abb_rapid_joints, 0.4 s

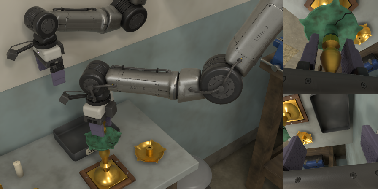R joints 12 16 -5 98 17 -109 7, 463 -301 1123, 0 0 -100, 0 -100 0, 94. L joints 22 -10 -48 68 10 -90 172, 419 -89 1029, 0 0 -100, -83 -55 0, 40. Torso joints 708. Base. Camera 793 653 1769, -46 -65 -61, -81 59 -2
T_ROB_R: MoveAbsJ [12.2,15.7,-5.0,98.5,17.3,-108.9,7.5], vmax, fine, tool0;
T_ROB_R: g_MoveTo 94.0;
T_ROB_L: MoveAbsJ [22.2,-9.6,-48.2,67.6,10.3,-89.6,171.5], vmax, fine, tool0;
T_ROB_L: g_MoveTo 39.8;
Set_torso [707.8];
Set_base [0.0,0.0,0.0];

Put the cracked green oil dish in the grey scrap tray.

T_ROB_L: MoveAbsJ [26.1,-6.7,-55.6,67.6,17.7,-88.3,142.3], vmax, fine, tool0;
Set_base [-0.1,0.0,0.0];
